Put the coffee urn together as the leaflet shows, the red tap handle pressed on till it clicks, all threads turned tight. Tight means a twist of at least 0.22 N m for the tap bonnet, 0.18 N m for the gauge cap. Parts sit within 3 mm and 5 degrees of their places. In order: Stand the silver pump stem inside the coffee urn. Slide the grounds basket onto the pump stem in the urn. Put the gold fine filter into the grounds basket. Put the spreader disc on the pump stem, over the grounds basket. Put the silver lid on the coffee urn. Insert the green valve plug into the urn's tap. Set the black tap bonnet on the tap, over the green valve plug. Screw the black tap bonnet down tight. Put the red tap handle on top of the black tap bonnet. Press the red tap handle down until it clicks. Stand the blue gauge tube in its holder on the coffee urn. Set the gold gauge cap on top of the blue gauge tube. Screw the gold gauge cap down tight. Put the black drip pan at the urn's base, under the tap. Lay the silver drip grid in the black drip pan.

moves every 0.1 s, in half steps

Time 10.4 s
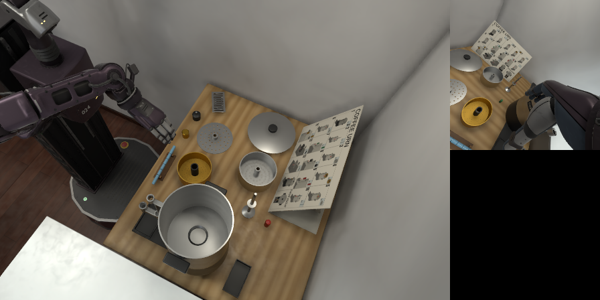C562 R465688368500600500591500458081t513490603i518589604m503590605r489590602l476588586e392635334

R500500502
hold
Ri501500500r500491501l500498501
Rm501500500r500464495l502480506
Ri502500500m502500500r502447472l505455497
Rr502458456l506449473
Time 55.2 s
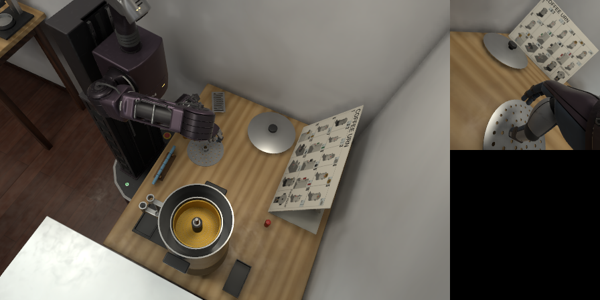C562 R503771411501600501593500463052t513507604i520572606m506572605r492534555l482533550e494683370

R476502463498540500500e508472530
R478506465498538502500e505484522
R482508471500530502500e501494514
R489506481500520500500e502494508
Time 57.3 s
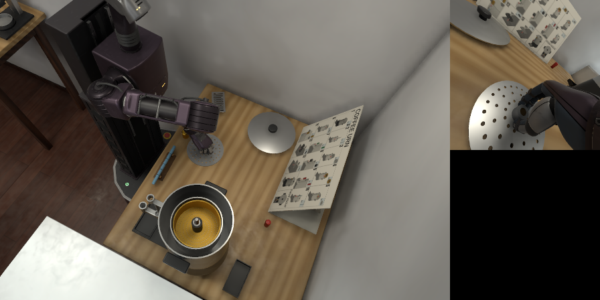C562 R497780401500600500577500436021t513521605i520554606m506554605r492534555l482533550e497686377

Rt500500499i500498499m500495500
Rt500499500i499499499m500495500
Rt500503500i499496499m500499500
Rt501511498i499493498m500498498r500500499l500500499
Rt502517496i499491498m499496497r500500497l501500498
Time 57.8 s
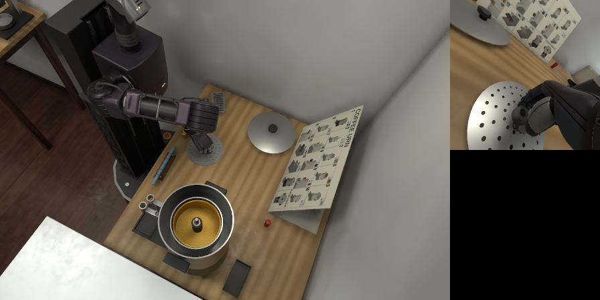C562 R497780402500600500577500436019t512520605i520551606m506550606r492534555l482533550e497686377

R500488500
R502468498i498491497m500495498r500500498l501500498
R509442487500494500500i498490497m500495498r500500498l500500498e478448461
R518420473500484500500t501515496r500500498l500500498e455434421
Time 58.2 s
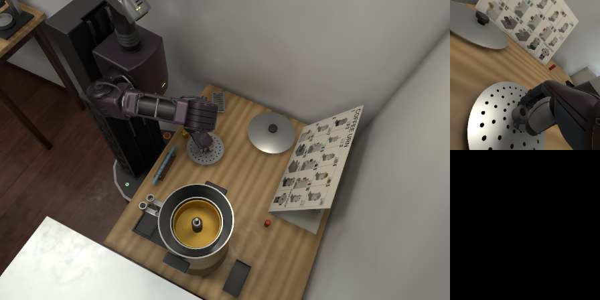C562 R498774401500600500577500437016t512522604i521551606m505550605r492533552l483533547e495681374

R529406456500476500500t502517495i498489496m500494498r500500498l500500498e432416400
R535402448500470500500t502519494i497488496m500494497r500500498e411410397
R539400445500468500500m499493497r500500498l500501498e394410406
R539402443500468500500r500501498e385416423
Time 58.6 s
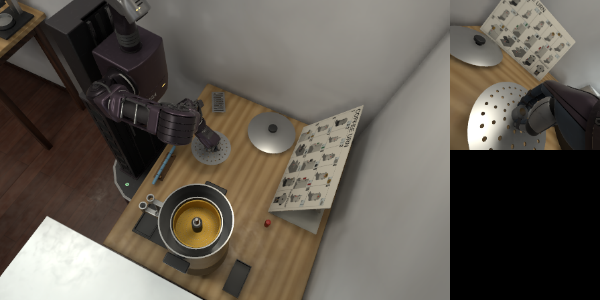C562 R505755391500600500588500453016t512522604i520552606m505550605r492533550l482533545e479664354

R539402443500468500500e379436429
R537402444500470500500e379464429
R535400444500472500500e383490431
R531398444498474500500i498487495r500501499l500501499e396502444
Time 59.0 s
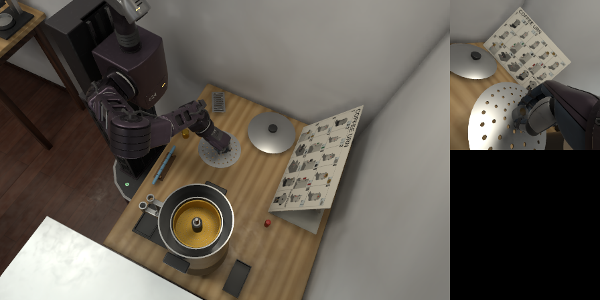C562 R512735379500600500596500472016t512523604i520552606m504550605r492534548l482534544e455655340

R524398442498476500500
R520396443498478500500
R516396441498480500500
R514398439500484500500
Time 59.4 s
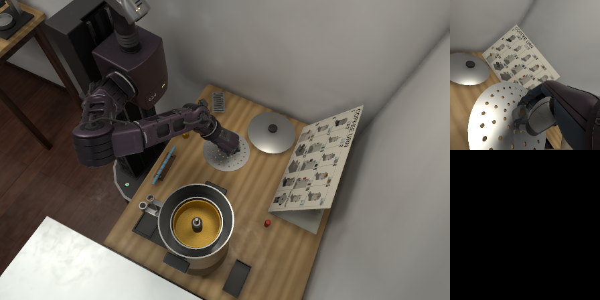C562 R517714367500600500599500486015t512522604i521551606m504549605r492535547l482535543e438653335

R510404435500486500500r499501499
R506406432498488500500
R497418422e469506492
R488432411e469510490
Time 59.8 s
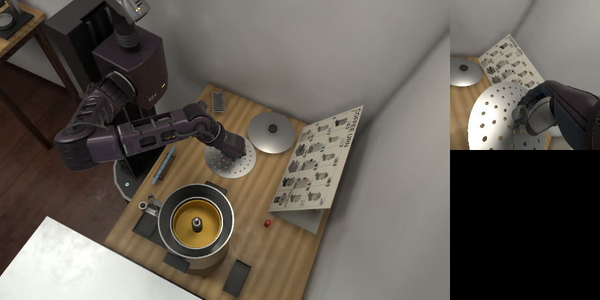C562 R518696352500600500600500494015t512522604i521551606m504549605r491536547l482535543e431654333

R476456399500504500500e465518486
R465478392500512500500e461526482
R455494393498520500500e457528483
R447502397498526500500e453528485
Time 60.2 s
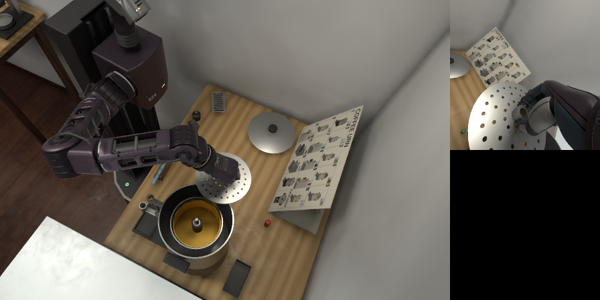C562 R512690331500600500599500487015t512522604i521551606m504549605r491536547l482535543e423658330

R440508404498530500500e449528487
R434520412498534500500e447530489
R439528426498532502500e451534491
R452530445498526502500e463538490
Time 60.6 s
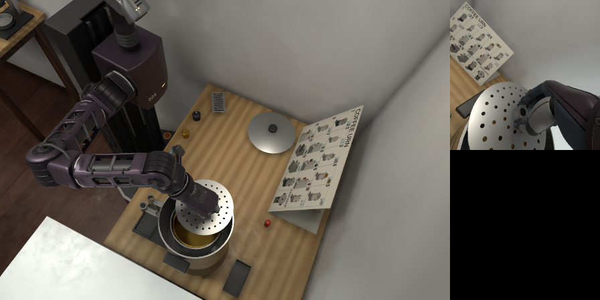C562 R501693314500600500595500468015t512522604i521551606m504549605r491536547l482535543e413665327

R470520468498518500500e477532491
R485510485498510500500m501494498
R494502496500504500500
hold
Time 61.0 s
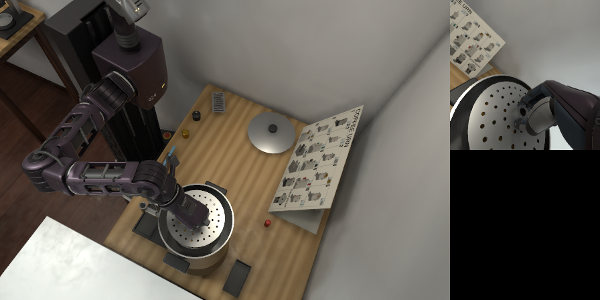C562 R496697307500600499591500458016t512522604i521551606m506550605r491536547l482535543e410669326

hold
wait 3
R502498504
hold
hold
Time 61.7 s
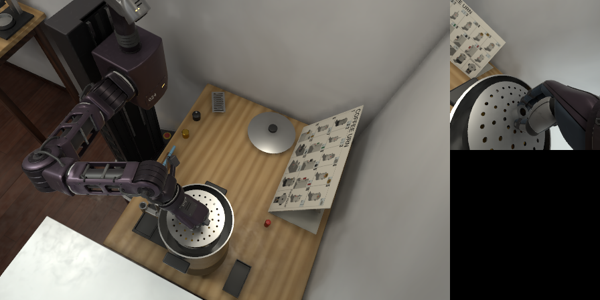C562 R496697307500600500591500458016t512522604i521551606m506550605r491536547l482535543e410669326

R500498504
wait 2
R500500502500500498500t504519494
R500502498498500494500
R500504496498500494500
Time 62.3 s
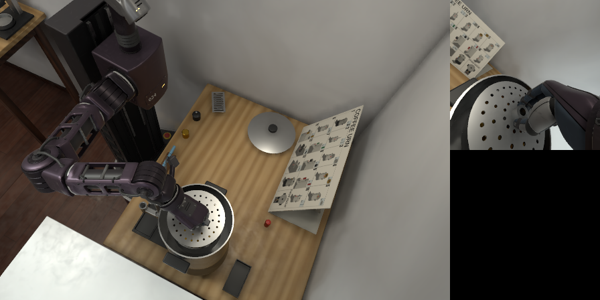C562 R496697307502600499591498458016t512522604i521551606m506550605r491536547l482535543e409670326

R500506498
R500510502500500498500
R500510504
R500510504
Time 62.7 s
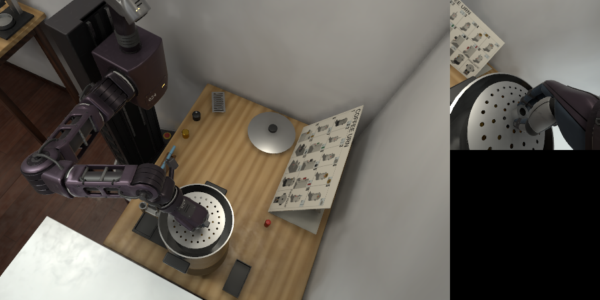C562 R496699306504600499591496458016t513522604i521551606m506550605r491536547l482535543e408671326

R500508502
R500506502
hold
R500500504
hold
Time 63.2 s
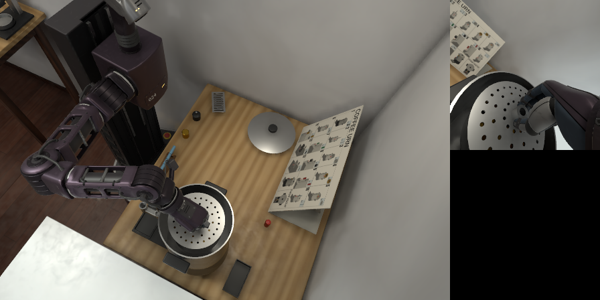C562 R496700306504600499591496458016t513522604i521551606m506550605r491536547l482535543e408672326

hold
R500512502
R500524502
R500526502
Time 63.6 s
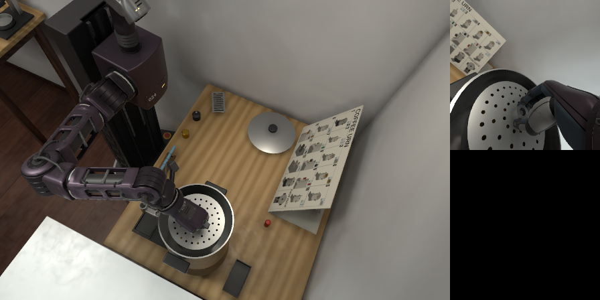C562 R496704306504600499591496458016t513522604i521551606m506550605r491536547l482535543e408673325

R500518502e498520494
Re500514496
hold
hold
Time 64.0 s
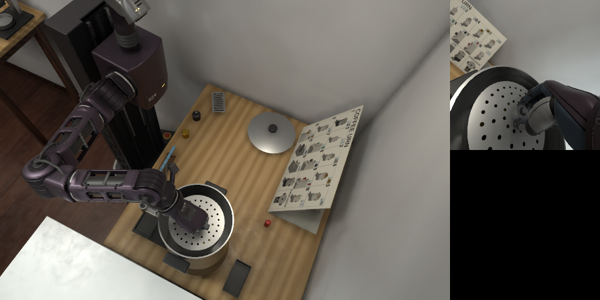C562 R496705306504600499591496458016t513522604i521552606m505550605r491536547l482535543e408675325

hold
R500500502t502514496i498490497m499495498
Rt501505499i499497499m500498499
Rt500499500i500501500m500501500
Rt500497500i500503500m500503500
Rt500495500i500505500m500505500
R500496504t500484500i500519499m500520500r500500503l500500501
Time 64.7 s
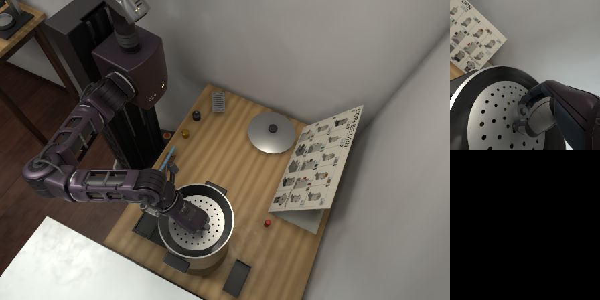C562 R496705306504600499591496458026t513517605i521557606m506554605r491536547l482535543e408675325

R500476504t500480500i499524499m500525500r500499503l500498505
R502454508t500486500i499518499r500498506l500499503
R516440529498498502500i499507499r500500504l501498503
R531436552498494502500t500499500r500500503l501499502
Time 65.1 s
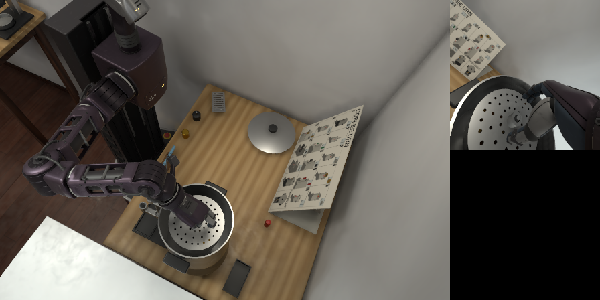C562 R497696309503600498591496459064t512501605i520577605m506577605r491535553l482533547e409672325

R549454581500490500500l501499502
R558480597500488500500r500500502e545456511
R563504602500486502500l500500501
R562518600500486502500r500500501
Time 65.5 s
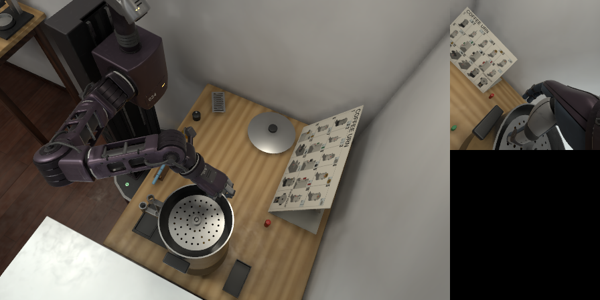C562 R509693328502600498594497467064t512501605i520577605m506578605r491535555l482532549e419663327

R560538596502488500500r500499501l500501501
R556552593502488500500
R554562589500488500500e561490510
R554566589500488500500e569490514
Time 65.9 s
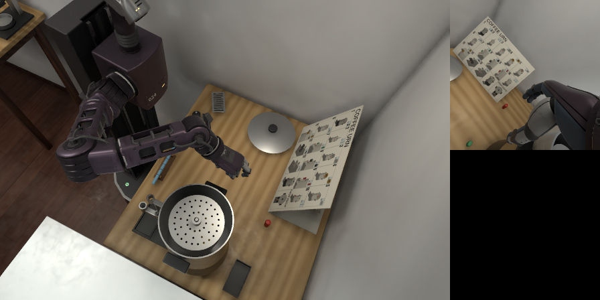C562 R520704346502600499597498475064t512501605i520577605m506578605r491534556l482533550e431660329

R554568587500490500500e575496515
R554568587500490500500e581502519
R552566587500488500500e584506523
R552566587502488500500e586512527
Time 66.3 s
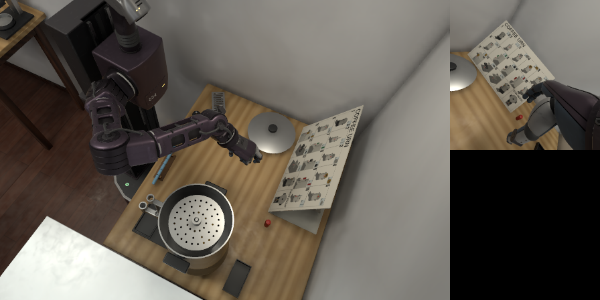C562 R530718364501600499598499482064t512501605i520577605m506578605r491534556l482533550e448660334

R552566589502488500500
R554568589500490500500
R554566587500490500500
R552566587500490500500e585534547
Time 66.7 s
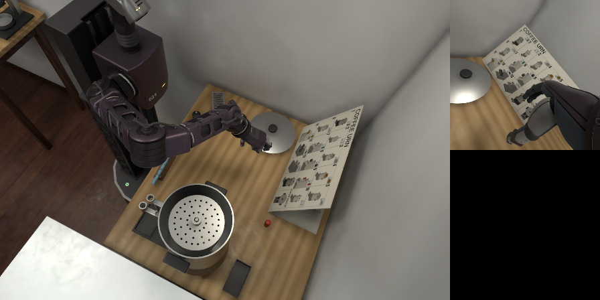C562 R541731381500600499599499489064t512501605i520577605m506578605r491534556l482533550e466665341

R551566585500488500500e581538553
R552568587500488500500e578544557
R552566587500488500500e574550561
R552566587500490498500e568552566
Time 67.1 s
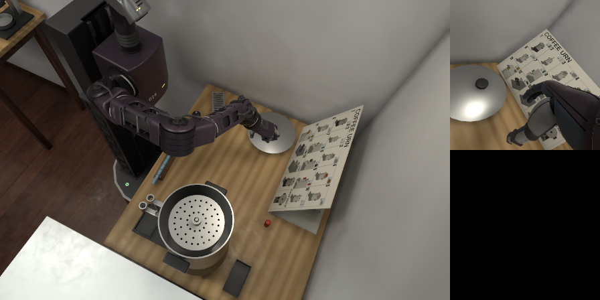C562 R551745399500600499600500498064t512501605i520577605m506578605r491534556l482533550e482673353

R551566585500490498500
R552566587500488500500e556574569
R551564585500488500500e546592563
R551562581500490500500e538606564
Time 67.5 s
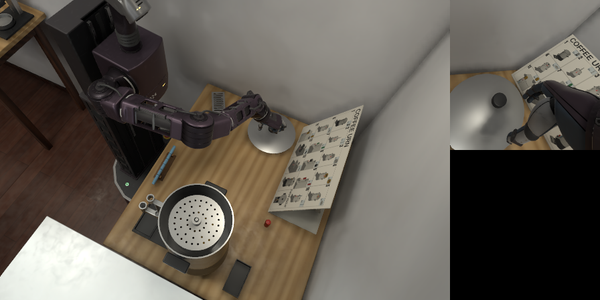C562 R562759416499600500600501505064t512501605i520577605m506578605r491534556l482533550e494688367

R540552564500492498500
R529536544500494498500e515570543
R516520527e503550522
R507512514e501536512
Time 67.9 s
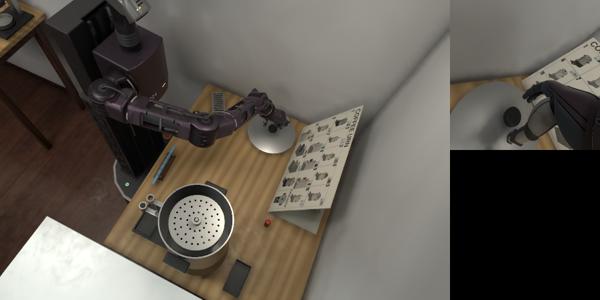C562 R567766425500600500600500509064t512501605i520577605m506578605r491534556l482533550e497703376

Re500518504
hold
hold
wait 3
R498498498
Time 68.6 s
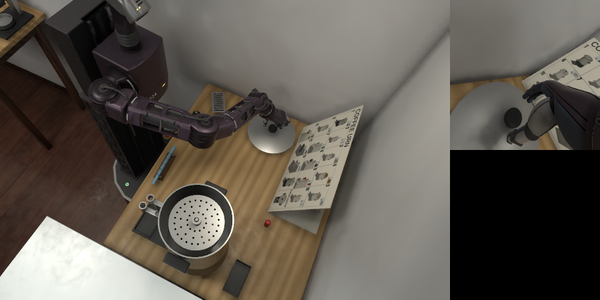C562 R567766425500600500600500509064t512501605i520577605m506578605r491534556l482533550e497705377

hold
hold
hold
R498516500t500503500i500494500m500495500e496524498
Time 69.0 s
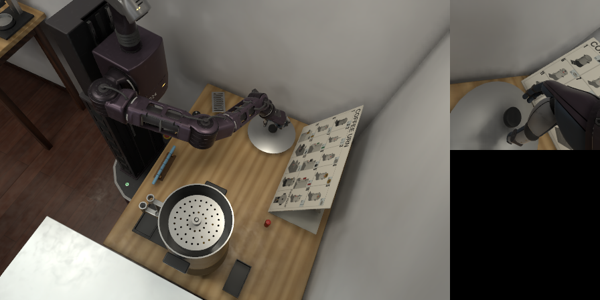C562 R567766424500600500600500509064t512501605i520577605m506578605r491534556l482533550e497705376

R498530500e494546502
R500538500t500503500i500494500m500495500e492556506
R500532502t500503500i500494500m500495500e493548508
R498522502t500503500i500494500m500495500e494532504
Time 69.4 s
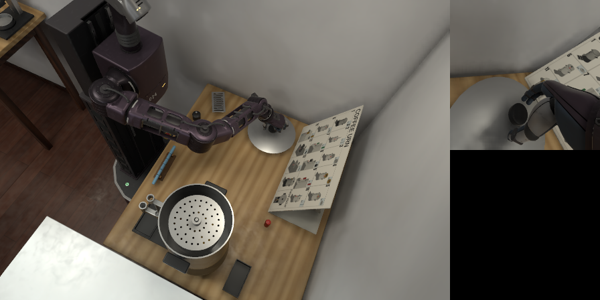C562 R567772424500600500600500509053t513504605i520569605m506571605r491534556l482533550e495714377

Rt500503500i500495500m500495500e496518502
Rt500503500i500495500m500495500
Rt500503500i500495500m500495500e496512500
Rt500504500i500496500m500495500
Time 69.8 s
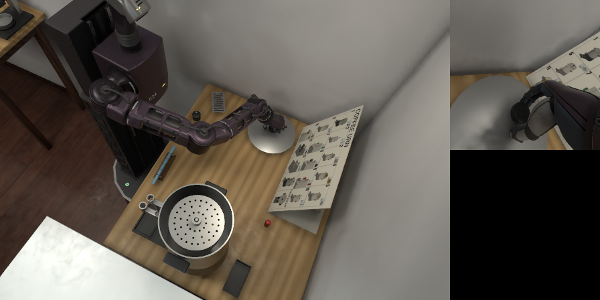C562 R567773424500600500600500509045t513507605i520563605m506566605r491534556l482533550e494717377

Rt500504500i500496500m500495500e496516502
Rt500504500i500501500m500495500
Rt500505500m500495500e496516502
Rt500505500m500495500
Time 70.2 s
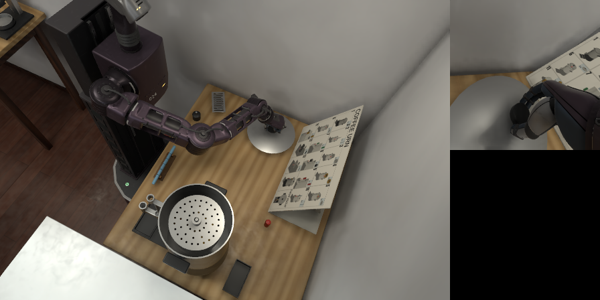C562 R567773424500600500600500509035t513513605i520562605m506559605r491534556l482533550e494720377

Rt500506500m500499500
Rt501509498i500496499m500496498r500500499
Rt501519496i499491499m499491497r500500498l501500498
Rt502527492i499487497m499486494r500500497
Rm499485494l501500498
